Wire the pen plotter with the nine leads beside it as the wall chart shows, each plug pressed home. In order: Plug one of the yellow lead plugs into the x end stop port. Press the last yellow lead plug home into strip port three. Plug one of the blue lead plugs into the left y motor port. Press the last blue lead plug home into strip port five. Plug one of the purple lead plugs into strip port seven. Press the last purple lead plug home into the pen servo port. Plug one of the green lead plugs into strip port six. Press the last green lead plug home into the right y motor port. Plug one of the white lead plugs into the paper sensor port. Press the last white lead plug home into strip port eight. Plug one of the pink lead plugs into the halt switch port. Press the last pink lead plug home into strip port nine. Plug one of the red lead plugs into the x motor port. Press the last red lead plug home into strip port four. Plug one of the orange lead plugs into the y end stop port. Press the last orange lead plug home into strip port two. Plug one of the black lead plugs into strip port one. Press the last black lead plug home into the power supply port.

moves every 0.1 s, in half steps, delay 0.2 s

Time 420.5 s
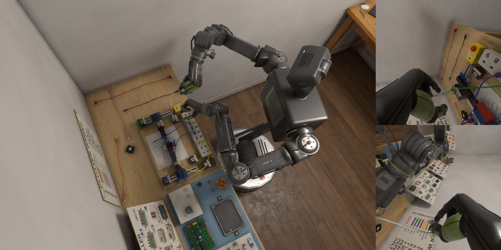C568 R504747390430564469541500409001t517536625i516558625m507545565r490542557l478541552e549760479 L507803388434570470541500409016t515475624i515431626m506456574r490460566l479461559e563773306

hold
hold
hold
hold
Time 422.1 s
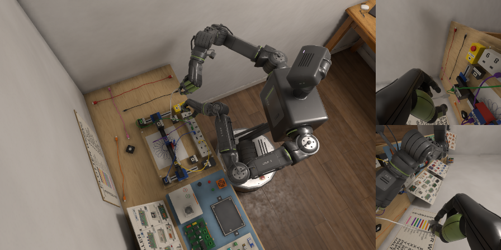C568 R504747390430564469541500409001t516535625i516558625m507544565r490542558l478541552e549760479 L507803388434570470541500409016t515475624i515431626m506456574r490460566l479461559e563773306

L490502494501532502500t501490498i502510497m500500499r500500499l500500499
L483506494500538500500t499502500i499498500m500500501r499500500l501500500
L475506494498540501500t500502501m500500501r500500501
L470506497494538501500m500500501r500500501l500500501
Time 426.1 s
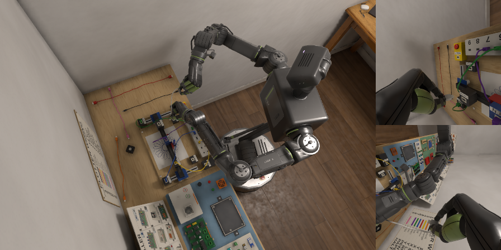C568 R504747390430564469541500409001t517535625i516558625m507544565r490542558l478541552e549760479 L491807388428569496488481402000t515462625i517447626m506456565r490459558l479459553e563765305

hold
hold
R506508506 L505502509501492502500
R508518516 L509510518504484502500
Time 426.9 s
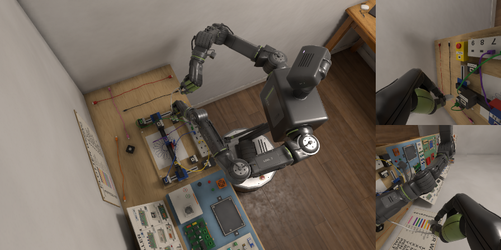C568 R505750393430564469541500409001t517535625i516558625m507544565r490542558l478541552e551762483 L492810391428568489499484401000t515462625i517447626m506455564r490458557l479459552e562766308

R512562535 L512554539519468496500
R512570532 L510566536512474493500
R511570526 L508568528506484490500
R508564516 L506564518502494487500
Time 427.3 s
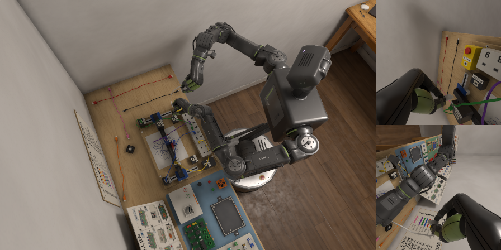C568 R507761401430564468541500409001t517535625i516558625m507544565r490542558l478541552e556770492 L494819399433572483522497403000t515462625i517447626m506455564r490458557l479459552e560777314

R504554507 L504552507501502490500
R503542501 L503540501500506493500
R503522498 L502520496
L503506498502502499500
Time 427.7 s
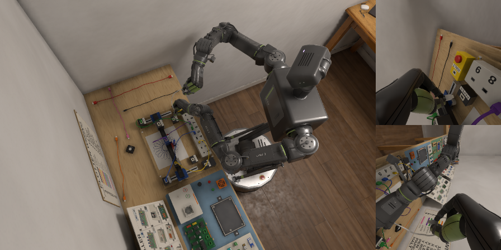C568 R508776405430564468541500409001t517535625i516558625m507544565r490542558l478541552e563777498 L495833404440577480529498404000t515462625i517447626m506455564r490458557l479459552e561785321

hold
hold
hold
hold
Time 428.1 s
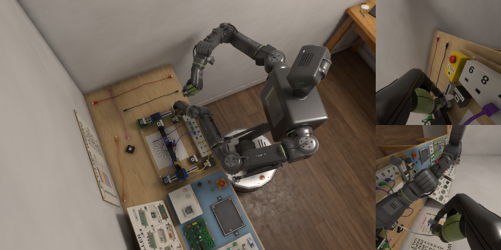C568 R508779405430564468541500409001t517535625i516558625m507544565r490542558l478541552e564778499 L495836404441579482527498404000t515462625i517447626m506455564r490458557l479459552e561787321

R502498496
R503496493
R503496493
hold
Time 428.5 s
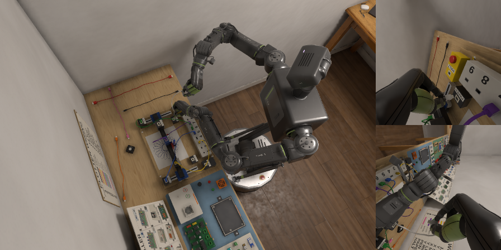C568 R508779405430564468541500409001t517535625i516558625m507544565r490542558l478541552e564778499 L495836404441579482527498404000t515462625i517447626m506455564r490458557l479459552e561787321

hold
R503500498 L502498499500496500500
R502500496 L502500499499492503500e497498511
R502502496 L502502499499488503500
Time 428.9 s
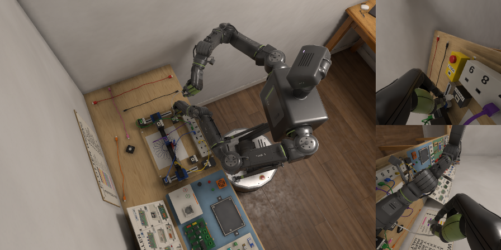C568 R508779405430564468541500409001t517535625i516558625m507544565r490542558l478541552e563778498 L495836404441579482527498404000t515462625i517447626m506455564r490458557l479459552e561787321

R501502497 L502502499500484504500
R500504496 L502502499500482504500
R501502495 L501502497499480505500
R501502495 L499504498500480507500
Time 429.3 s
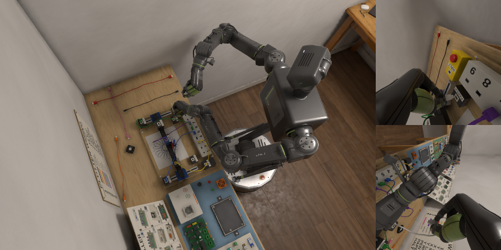C568 R508779404430564468541500409001t517535625i516558625m507544565r490542558l478541552e563779498 L494837403441577477535498406000t515462625i517447626m506455564r490458557l479459552e561788323

R501504495 L500504500500480507500
L501502497499482505500
R502502496 L502502499500484504500
L502502499500488504500
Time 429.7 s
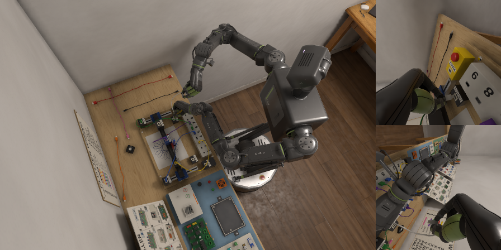C568 R507781404430564468541500409001t517535625i516558625m507544565r490542558l478541552e563779498 L494838403442575468548500412000t515462625i517447626m506455564r490458557l479459552e561791327

R502500496 L501500497499490503500
hold
hold
hold
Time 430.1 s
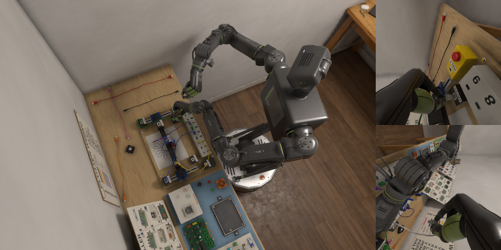C568 R507781403430564468541500409001t517535625i516558625m507544565r490542558l478541552e563780498 L494838403443573462557501418000t515462625i517447626m506455564r490458557l479459552e562793330

L502502496500524500500
L503506493500542500500
L502506492501532502500
L502504496503510501500
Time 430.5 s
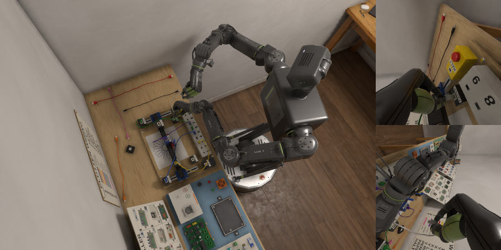C568 R507781404430564468541500409001t517535625i516558625m507544565r490542558l478541552e563780498 L494839403441573465552501414000t515462625i517447626m506455564r490458557l479459552e562793328

L503506498504498500500
L503506498505494501500
hold
hold
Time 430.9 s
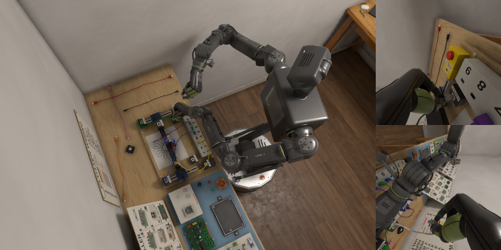C568 R507781403430564468541500409001t517535625i516558625m507544565r490542558l478541552e563780498 L493840403437573474540502408000t515461625i516447626m506455564r490458557l479459552e562793324

hold
hold
R502498499 L501508495506486499500
L501512495512472497500e503520521
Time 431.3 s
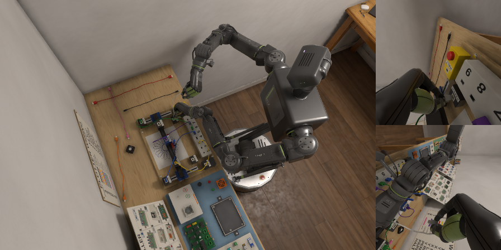C568 R507781403430564468541500409001t517535625i516558625m507544565r490542558l478541552e563780498 L494840403436573474542504409000t515461625i516447626m506455564r490458557l479459552e563794323

L502512496512470493500
L502512499509474492500
L499512498504476495500
L498512497501476497500
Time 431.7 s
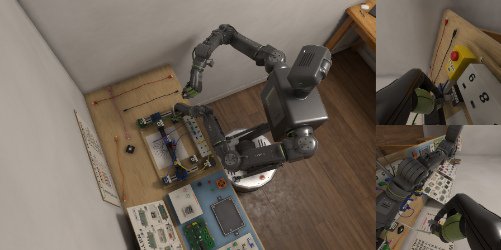C568 R507781403430564468541500409001t517535625i516558625m507544565r490542558l478541552e563780498 L494840402442576470554509416000t515461625i516448626m506455564r490458557l479459552e563796326

L501512497
L503512498501494497500
L504512495
L501512495
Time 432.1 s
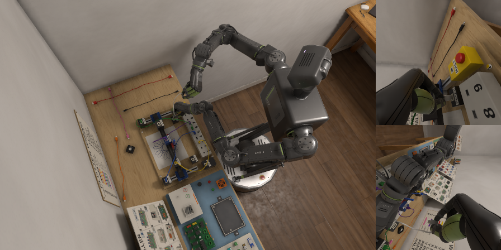C568 R507781404430564468541500409001t517535625i516558625m507544565r490542558l478541552e563780498 L493840402447577464565510425000t515462625i516448626m506455564r490458557l479459552e563797331

hold
hold
hold
R501498497500506500500 L503504498
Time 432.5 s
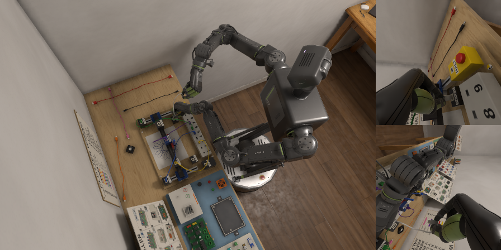C568 R507781403430564468541500409001t517535625i516558625m507544565r490542558l478541552e563780498 L493840402448577464566510425000t515462625i516448626m506455564r490458557l479459552e563797331

R502498496500510500500 L503498498
R504498495501516502500 L503498498499504498500
R504496495501520502500 L505498497500508500500
R506496494500522500500 L505498497500512500500
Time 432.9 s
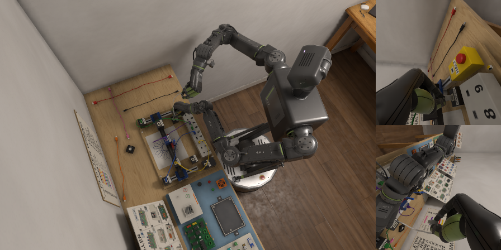C568 R507781403429565471538499407001t517535625i516558625m507544565r490542558l478541552e563779498 L493840402448577464566509425000t515462625i516448626m506455564r490458557l479459552e563797331

R505498492500526500500 L504498495500514500500
R505498492500526500500 L503498493502516499500
R505498492500526500500e489490490 L502498496502518499500t500491497i501508497
R503498493500524500500 L502498496500518500500t500492498i501507498m500501502r500500502l500501501
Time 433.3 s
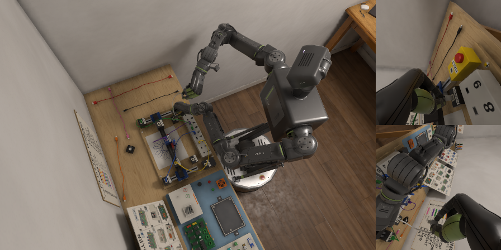C568 R507781403425564483522500402001t517535625i516558625m507544565r490542558l478541552e562778497 L494840402445577468560509420000t515462625i516448626m506455564r490458557l479459552e563797328

R503496493500520500500 L503498498501516502500l500501502
R504498495500516500500 L503498498501512502500m500501503r500500502
R503498498500512500500 L503498498500510500500
R503498498501506502500 Lr500500501
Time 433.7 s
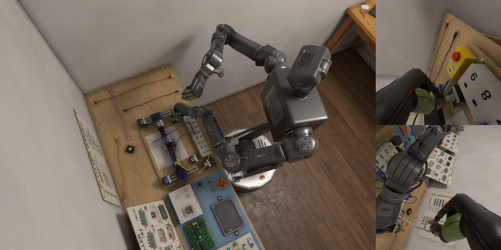C568 R507781403424565496504500400001t517535625i516558625m507544565r490542558l478541552e560777495 L494840402442577475549509413000t515462625i516447626m506456566r490458559l478459553e563795323

hold
R503498498500500500500
hold
L501498497500496500500
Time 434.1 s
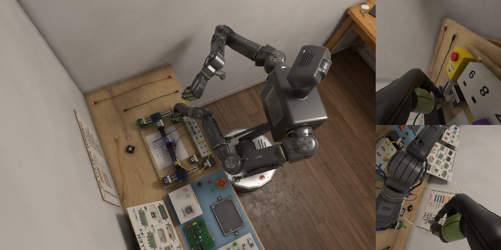C568 R507781403423564501499500400001t517535625i516558625m507544565r490542558l478541552e559777493 L494840402441577478545509411000t515461625i516447626m506456568r490458560l478460554e563795322

L500496500500480500500
L499496503500464500500
L500498504501470502500e498506539
L500502500501486502500
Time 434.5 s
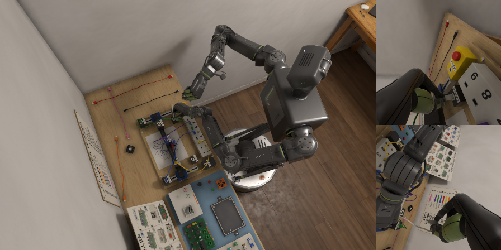C568 R507781402423564501499500400001t517535625i516558625m507544565r490542558l478541552e559777493 L494839402443578472553509416000t515461625i516447626m506456568r490458560l478460554e563796324

L502504496503494501500l501500501
L503504493505494501500
L502504496
Lt500491497i501508497
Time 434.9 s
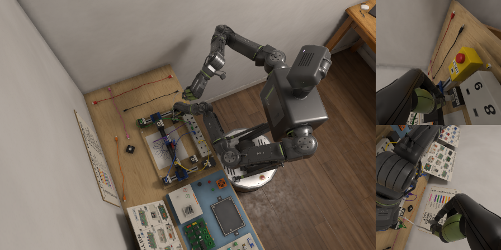C568 R507781403423564501499500400001t517535625i516558625m507544565r490542558l478541552e559777493 L494840402446578467563511423000t515461625i516447626m506456568r490458560l479460555e563797328

Lt501490497i502509497l500500499
Li502510497m500499499r500500499
Lt501490497i502512496m500499498r500500498l500499498
hold
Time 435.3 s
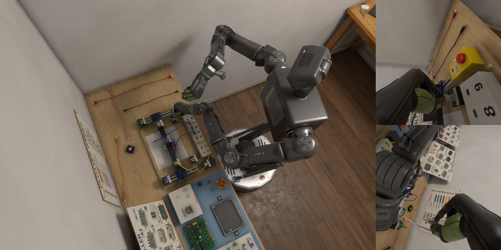C568 R507781403423564501499500400001t517535625i516558625m507544565r490542558l478541552e559777493 L493840402446578467563512424000t515460625i516446626m506456568r490458560l479460555e563797329

Lm500500498r500499498
R501496497 L502502496l500500499
R502492499 L501496497
R502486499 L502492499
L500492500500496500500
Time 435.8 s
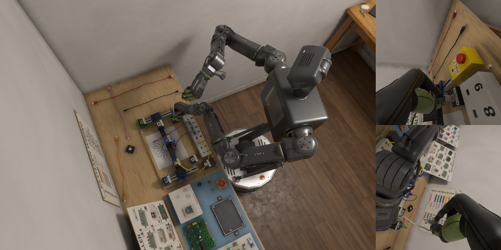C568 R507781403423564501499500400001t517535625i516558625m507544565r490542558l478541552e559777493 L493840402446578467563512424000t515461625i516446626m506456565r490458558l478459553e563797329

R502494499 L500494500500490500500t500492497i501509497
L502496499500486500500t500492498i501508498m500500501r500501501l501500501
L503498501500482500500m500500502r500501502l501501502
L501498502500480500500
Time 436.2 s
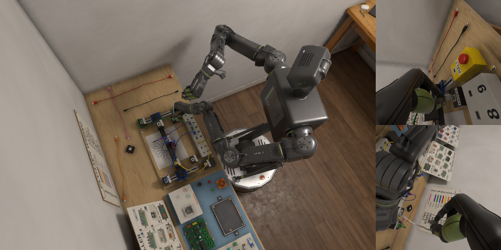C568 R507780403424564501499500400001t517535625i516558625m507544565r490542558l478541552e558776493 L493839402448578465566512426000t515461625i516446626m506456565r490457558l478459552e563797330

L500498500500478500500m500500502
L502496499498480501500
L503496501499482503500r500500501
L502496499501486502500
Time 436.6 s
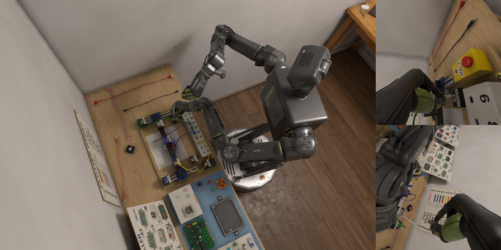C568 R507780403423564501499500400001t517535625i516558625m507544565r490542558l478541552e558776493 L493839403453578458576511436000t515461626i516447626m506456567r490458560l479460554e563798336

L502498499500490500500
L502498499500494500500
L502498499
hold
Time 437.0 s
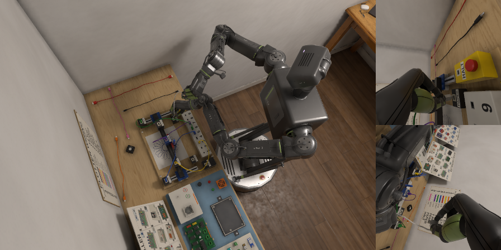C568 R507780403424564501499500400001t517535625i516558625m507544565r490542558l478541552e558776493 L493839403458578453582512445000t515461626i516447626m506456568r490458560l479460554e564798341

hold
hold
hold
R504498500500496500500 L503496498500506500500
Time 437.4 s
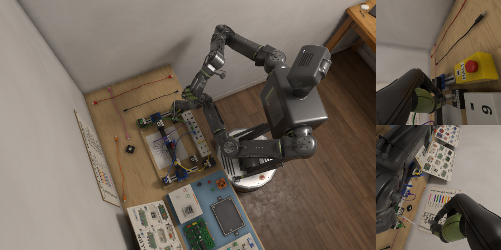C568 R507780403423564501499500400001t517535625i516558625m507544565r490542558l478541552e558776493 L493839403458578453583512446000t515461626i516447626m506456568r490458560l479460554e564798341

R503496501500490500500 L505496497500514500500
R503496501500484500500 L505496497500516500500
R503498501500480500500 L502498496500516500500
R501500502500478500500 L502498496500516500500
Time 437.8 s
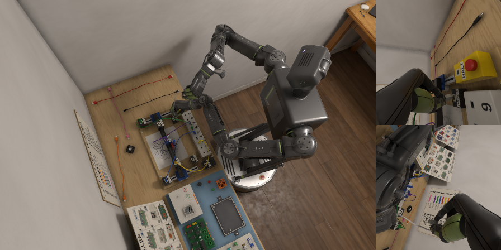C568 R507780403424564498502500400001t517535625i516558625m507544565r490542558l478541552e559776494 L493839403456578455580512442000t515461626i516447626m506456568r490458560l479460554e564798339

R499498503500476500500 L503498498500516500500
R502498503500472500500 L503496498501516502500
R502498503500468500500 L504496495501516502500
R500498504500466500500 L504498495500516500500e497490476
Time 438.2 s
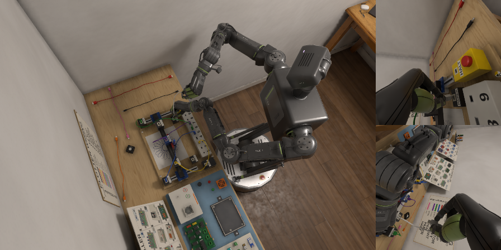C568 R507780403425565486518500402001t517535625i516558625m507544565r490542558l478541552e562777497 L493839403451578460573511432000t515461626i516447626m506456568r490458560l479460554e564798334

R499498503501466502500 L503498498502516499500
R499498503501468502500 L502498496502516499500
R501498502500468500500 L504498495500516500500
R501498502500470500500 L504496495500516500500
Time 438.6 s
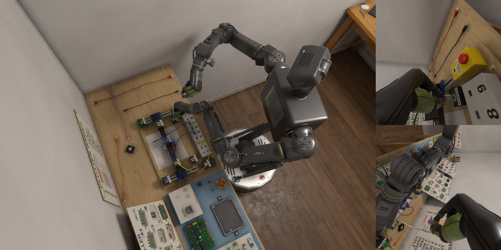C568 R507780404430564468541500409001t517535625i516558625m507544565r490542558l478541552e563778498 L493839403446578467564512424000t515461626i516447626m506456568r490458560l479460554e563797329

R501498502500474500500 L503496498500516500500
R501496502501478502500 L502496496500516500500
R501498502503482501500 L503498498500516500500
R502498499502486499500 L502498496500516500500
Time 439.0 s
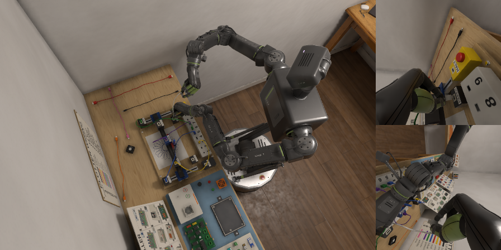C568 R507780404439564453560499420001t517535625i516558625m507544565r490542558l478541552e561780495 L493839402443578473555512417000t515461626i516447626m506456568r490458560l479460554e563796325

R502496499500488500500 L503498498501516502500
L502496496
hold
hold
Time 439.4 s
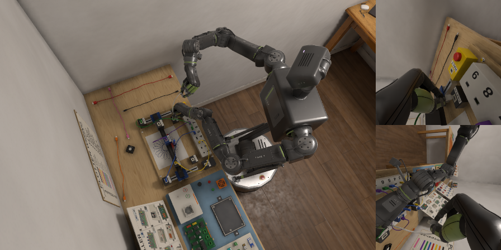C568 R506780404445564447569500428001t517535625i516558625m507544565r490542558l478541552e559781493 L493839402440577480544512411000t515461626i516447626m506456568r490458560l479460554e563795321

hold
R502500499500492500500e494494494 L503498501496500498500
R500500500500484500500 L503500501492502495500
R498500501500482500500 L502500499491502496500
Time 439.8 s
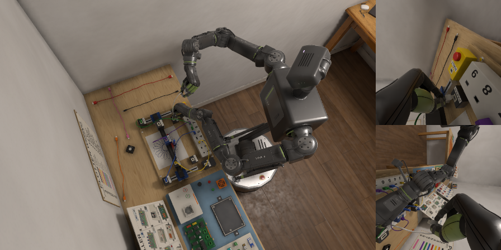C568 R507780404445564447570500428001t517535625i516558625m507544565r490542558l478541552e559781493 L493839402439577481543512411000t515461626i516447626m506456568r490458560l479460554e564795320

R500500500500482500500 L502500499492500498500
L502498499495500499500
R503496498501496502500
hold
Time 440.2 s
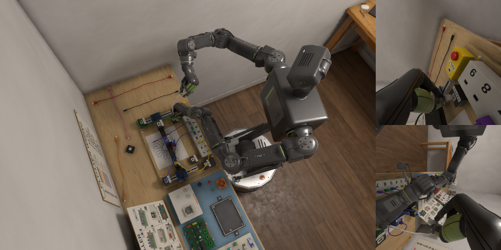C568 R506780405452564440578499437001t517535625i516558625m507544565r490542558l478541552e557781491 L493839402441578477543506410000t515461626i516447626m506456568r490458560l479460554e562792322

hold
hold
L500498500500488500500
L500498500500478500500
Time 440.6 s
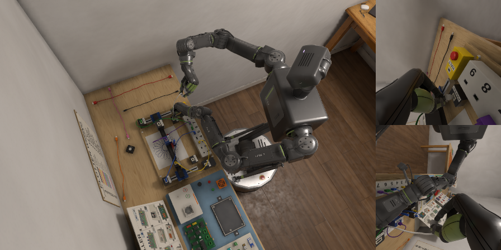C568 R506780405453564439579500439001t517535625i516558625m507544565r490542558l478541552e557781490 L493839402442578476543504410000t515461626i516447626m506456568r490458560l479460554e562792323

L502500499501482502500
L503504498501492502500
L502504496503494501500
R502498496 L502504496504494502500
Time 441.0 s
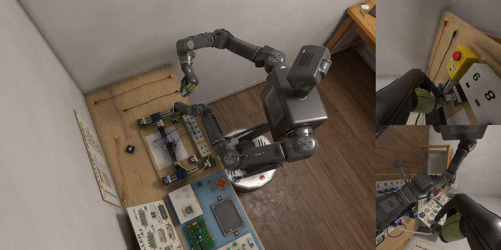C568 R506780405453564439579500439001t517535625i516558625m507544565r490542558l478541552e557781490 L493839402444577470552505415000t515461626i516447626m506456568r490458560l479460554e562793326

hold
Li501509497
Lt501490497r499500499
Li502510497m500500499
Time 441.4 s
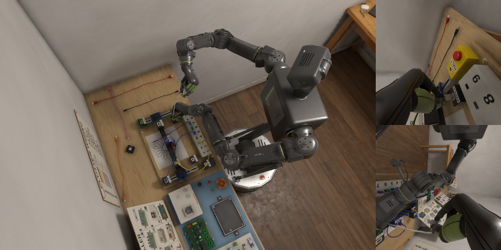C568 R506780404453564439579500439001t517535625i516558625m507544565r490542558l478541552e557781490 L493840402444577470555507417000t515461626i516447626m506456568r490458560l479460554e563795326

Lt501489496m500500498r500499498l500499499
L502498499499504498500r500499498
L502494499496506498500i501511496m500500498l500499498
L502494496496506498500
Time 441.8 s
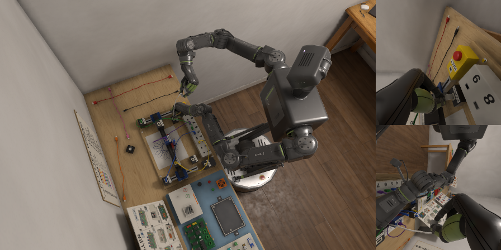C568 R506780405453564439579500439001t517535625i516558625m507544565r490542558l478541552e557781490 L493840402444577470555507417000t516461625i517447626m506456566r490458559l479459554e563795326

Lt500490497i501509497
L504500495500500500500t500492498i501508498m500500501l500500501
L504502495501498502500m500500502r500501501
L502504496504496502500r500501502l501501502
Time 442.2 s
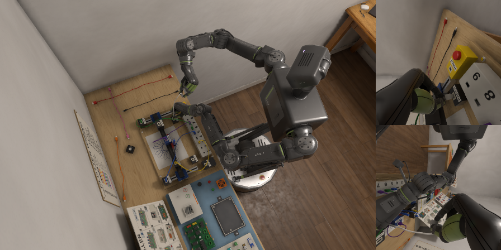C568 R506780405453564439579500439001t517535625i516558625m507544565r490542558l478541552e557781490 L493839402444577470552504415000t515461625i516447626m506456565r490458558l478459552e562793326

L503504498504494502500m500500502
L502502499503496501500
L503502501t500491497i501508497
Lt500490497i501509497
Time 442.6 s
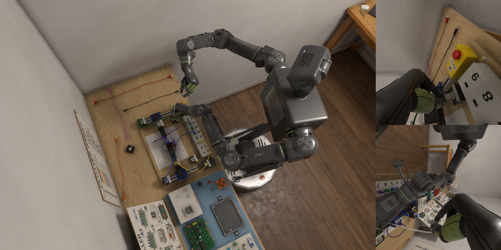C568 R506780405453564439579500439001t517535625i516558625m507544565r490542558l478541552e557781490 L493840401444577470555507417000t515462625i516447626m506456567r490459560l479460554e563795326

L503502498m500500499r500500499l500500499
L503500498t501488497i502510497m500500498r500499498l500499499
R501498502 L502496499497504499500l500499498
R499496505 L503490501496506498500m500500498
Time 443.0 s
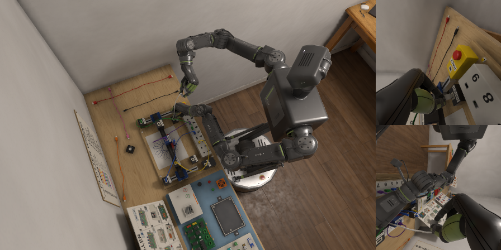C568 R506780405453564439579500439001t517535625i516558625m507544565r490542558l478541552e557781490 L493840402444577470555507417000t515462625i516448626m506456567r490459560l479460554e563795326

R497496514 L501490502496504498500t500489496r500500499
R494494517 Lt500492497i501509497
R495496519 Li501508497m500500501r500500501l500500501
R494496517 Lm500500502l500501502
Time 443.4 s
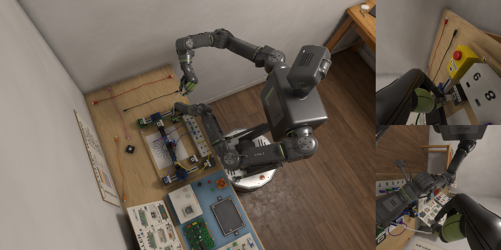C568 R505780407453564439579500439001t517535625i516558625m507544565r490542558l478541552e557781490 L493839402445577469553504415000t516461625i517447626m506456565r490458558l478459552e562794326

R497496514 Lr500501502
R498496508 Lm500500502
L502498499
hold
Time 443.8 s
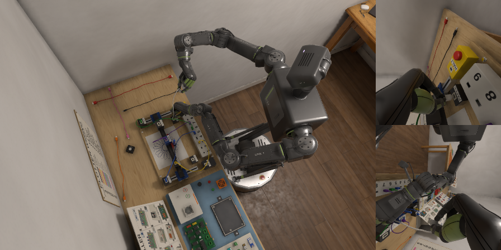C568 R504779411453564439579500439001t517535625i516558625m507544565r490542558l478541552e558780491 L493839402444577469553504415000t516462625i517448626m506456567r490459559l478460554e562793326

hold
hold
hold
hold
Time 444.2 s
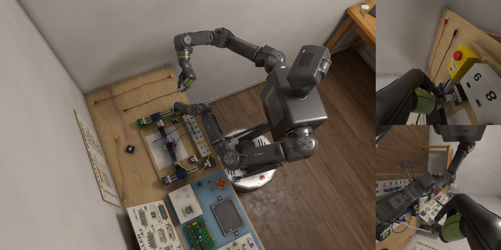C568 R503779411453564439579500439001t517535625i516558625m507544565r490542558l478541552e558780491 L493839402444577469553504415000t516462625i517448626m506456568r490459560l478460554e562793326

L501500497
hold
L501502497
L502504499503498501500
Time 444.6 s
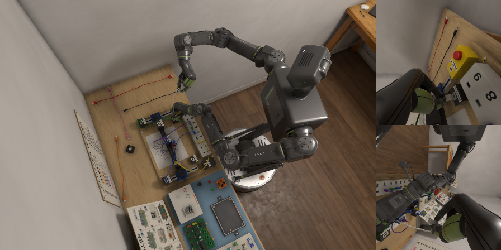C568 R503779411453564439579500439001t517535625i516558625m507544565r490542558l478541552e558780491 L493839402445577469553504415000t516462625i517448626m506456568r490459560l478460554e562794326

L503504498504496502500
L502504496504494502500
R502498499 L502504496e499500503
Lt500490497i501508497
